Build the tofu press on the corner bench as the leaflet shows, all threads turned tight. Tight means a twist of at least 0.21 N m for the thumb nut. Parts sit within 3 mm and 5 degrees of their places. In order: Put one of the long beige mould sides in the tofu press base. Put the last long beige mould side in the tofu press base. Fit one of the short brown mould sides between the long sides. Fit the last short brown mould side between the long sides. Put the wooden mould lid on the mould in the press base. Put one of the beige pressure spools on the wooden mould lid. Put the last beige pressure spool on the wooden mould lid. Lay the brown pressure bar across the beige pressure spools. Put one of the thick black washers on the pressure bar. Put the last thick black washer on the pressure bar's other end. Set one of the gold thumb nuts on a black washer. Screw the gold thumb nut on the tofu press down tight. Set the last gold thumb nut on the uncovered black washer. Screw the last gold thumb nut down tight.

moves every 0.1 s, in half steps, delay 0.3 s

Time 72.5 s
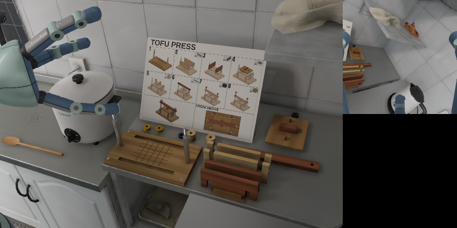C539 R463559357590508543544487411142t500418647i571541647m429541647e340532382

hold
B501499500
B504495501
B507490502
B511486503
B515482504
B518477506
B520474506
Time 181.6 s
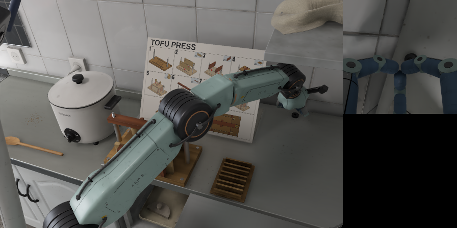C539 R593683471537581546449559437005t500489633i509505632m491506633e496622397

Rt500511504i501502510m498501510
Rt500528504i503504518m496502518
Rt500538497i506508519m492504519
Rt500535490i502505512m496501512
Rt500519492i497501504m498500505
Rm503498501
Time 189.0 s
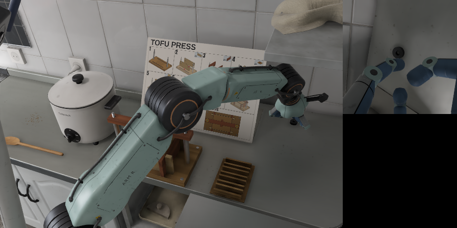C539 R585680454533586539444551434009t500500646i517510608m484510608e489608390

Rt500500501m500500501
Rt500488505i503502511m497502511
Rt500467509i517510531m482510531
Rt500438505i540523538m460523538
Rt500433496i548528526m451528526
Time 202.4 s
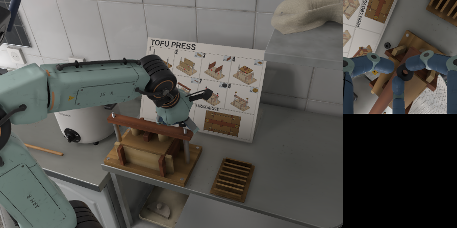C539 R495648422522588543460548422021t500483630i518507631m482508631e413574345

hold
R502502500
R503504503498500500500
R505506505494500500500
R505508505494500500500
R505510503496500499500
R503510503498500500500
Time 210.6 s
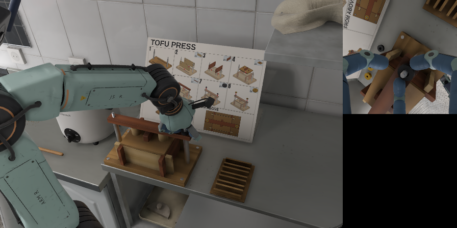C539 R496657423522589539461545420033t500474633i522512632m479511631e418573348

R500478500i502502501m496504503
R500466500i499499500m499501501
R500462500i498498500m502498499
R500468500
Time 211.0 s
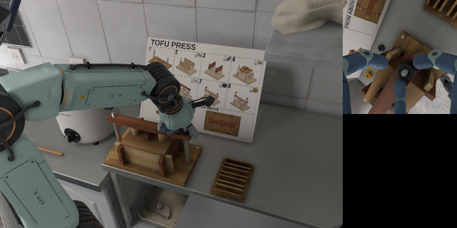C539 R496655423521590539461545420039t500474633i524515633m476515634e417573347

R500474500
R500484500m501499499
hold
hold
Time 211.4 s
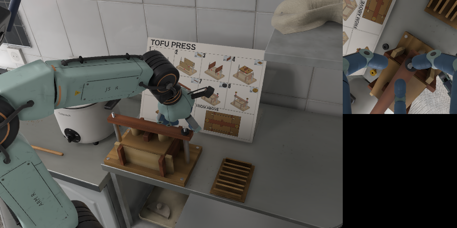C539 R496648423522589539461545420037t500474633i523513633m477514633e416573346

hold
Rt500505502i499500502m501499503
Rt500520507i500502511m499500511
Rt500537507i495500518m503497519
Rt500549498i491498518m507495518
Rt500542490i490497512m509495511
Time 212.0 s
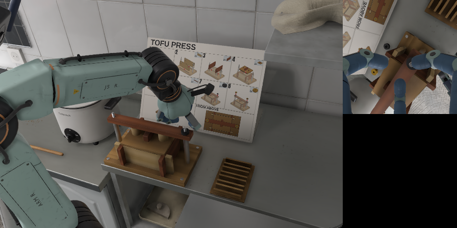C539 R496647423522589539461545420036t500475633i523513633m477513633e415573346

Rm508495504
Rt500507495i495498500m504497500
Rt500500499i496498498m503498498
Rt500491506i492494489m506497491
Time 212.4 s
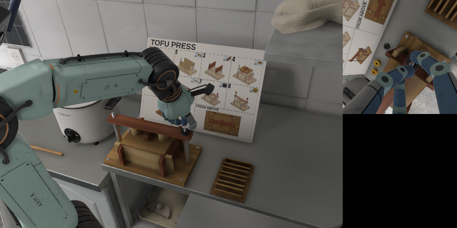C539 R496647423522589539461545420030t500523638i519514655m480511655e415573346

Rt500478513i498496473m504499475
Rt500473514i503498460m498502460
Rt500476510i509502466m493505464
Rt500481509i504504475m496505478
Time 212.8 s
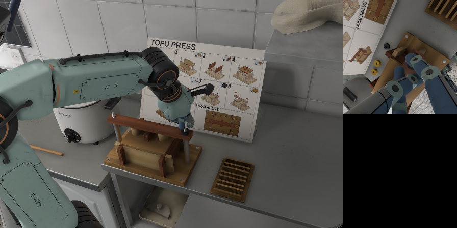C539 R496647423522589539461545420023t500529633i510510653m487507652e415573346

Rt500489504i503503489m498503489
Ri503502496m498501496
hold
R500502502496496499500
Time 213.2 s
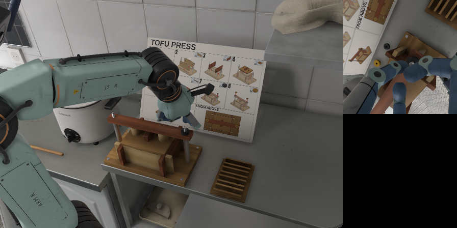C539 R496647423522589539461545420007t500503646i514508612m485508612e415573346

R500502506493490496500
R501502513489484493500
R500504515488478491500
R500504516486472490500
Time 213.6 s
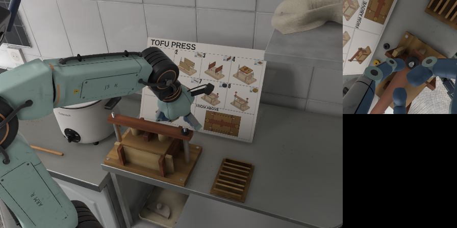C539 R496647423522590538462544419009t500500646i517509608m484509608e416573346

R500504516485468488500
R500504516485468488500
R499506518486468490500
R501504519486468490500
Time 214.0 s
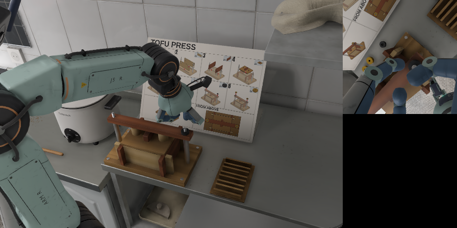C539 R496647426521592534478538410009t500500646i517509608m484509608e420573347

R501504519488466491500
R499504518488466491500
R500506516490466489500
R499506518490466489500
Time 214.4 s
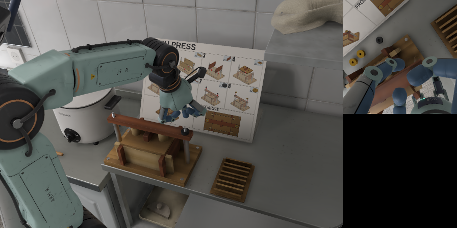C539 R496648430521593528503528404009t500500646i517509608m484509608e425573349

R502504517490466491500
R502504517490466491500
R500506516492466492500
R500506516492464490500
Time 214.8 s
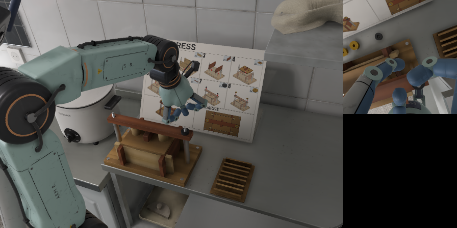C539 R496650433521594526530519407009t500500646i517509608m484509608e428573352

R500508516492464490500
R500508516494466492500
R500508516494466492500
R500508516494466490500
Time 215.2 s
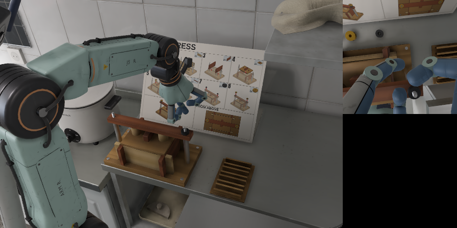C539 R496651437521594525554510417009t500500646i517509608m484509608e431573354

R498510514492464490500
R498510514492464490500
R498512516494466492500
R498514514494466492500
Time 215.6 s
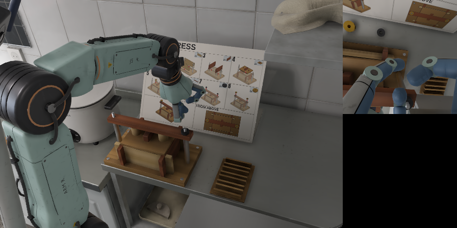C539 R496653441521594525575502434009t500500646i517509608m484509608e433573356

R498514514494466490500
R499510510496474493500
R499504504
hold
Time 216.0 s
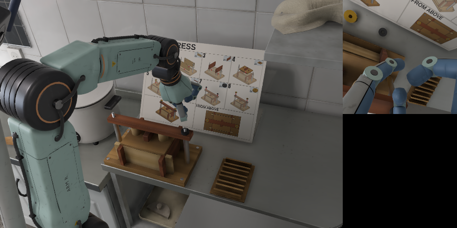C539 R496655444520595526589493456009t500500646i517509608m484509608e435573359

R500500500500500500500
R500500500
R499504504499490498500
R498510510495476495500
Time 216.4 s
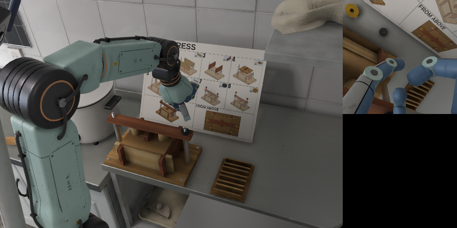C539 R496656445520594526594489467009t500500646i517509608m484509608e436573360

R497516514492468492500
R497518514492466492500
R497518514492464492500
R497518514492464492500
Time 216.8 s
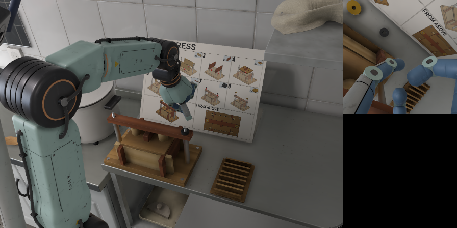C539 R495658447520595526597486478009t500500646i517509608m484509608e437574360

R496522516492466492500
R494522515491466494500
R494522515491464494500
R495524513491464494500
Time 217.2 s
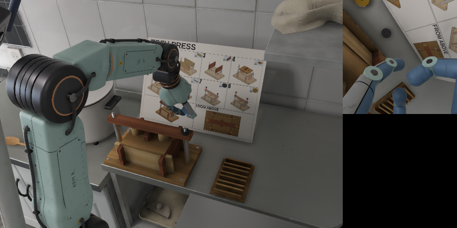C539 R495662450519595525598479505009t500500646i517509608m484509608e439574364

R495524513489466495500
R495524513486466497500
R495524513486466498500
R495524511485466500500
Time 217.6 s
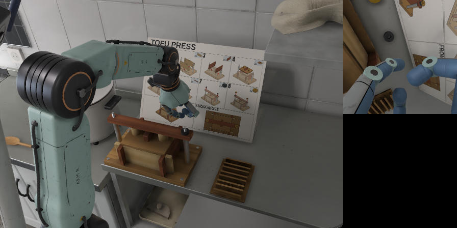C539 R493667453517596523592476532009t500500646i517509608m484509608e441575368

R495524511485468500500
R495524511483468502500
R498522510480468505500
R498520508480470507500
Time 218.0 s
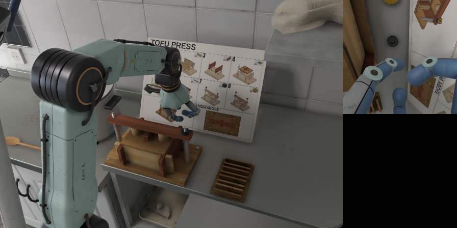C539 R492672455513598516580480557009t500500646i517509608m484509608e445577374

R499520506479472509500
R499520504479472511500
R501518504479474511500
R501516502480476513500
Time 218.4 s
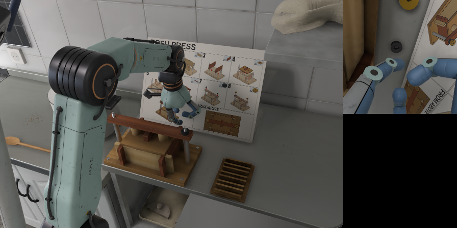C539 R491677457506600504565493576009t500500646i517509608m484509608e449581382

R501514502482478514500
R502512500483482510500
R502508500487488509500
R500506500490492506500
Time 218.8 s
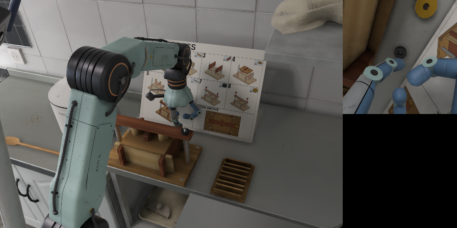C539 R491681457497599488549511587009t500500646i517509608m484509608e454586391

R500504500495494505500
R500502500498498501500
hold
R500500500
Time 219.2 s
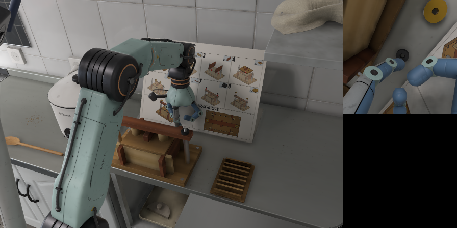C539 R491682457493598479540522589009t500500646i517509608m484509608e457590397

hold
R498502500
R498506501
R498510501
R496512501
R496510501
